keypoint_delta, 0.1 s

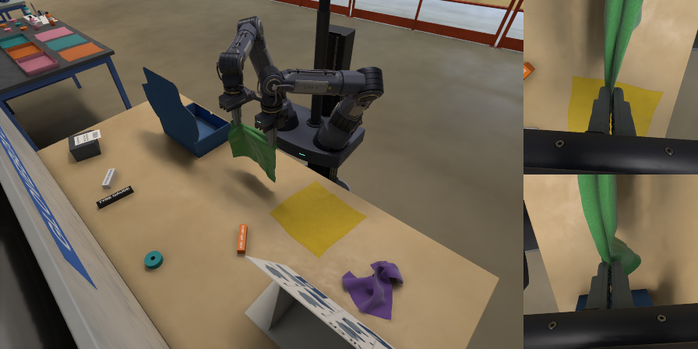R -133 636 939, -3 100 -2, -71 -4 -70, 2. L -5 637 808, -3 100 -3, 72 4 70, 2. Base. Camera 1675, -4 70 71, 100 6 0

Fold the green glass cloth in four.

R492500491491500493497499499 L491499491497500498490498492 B500500500
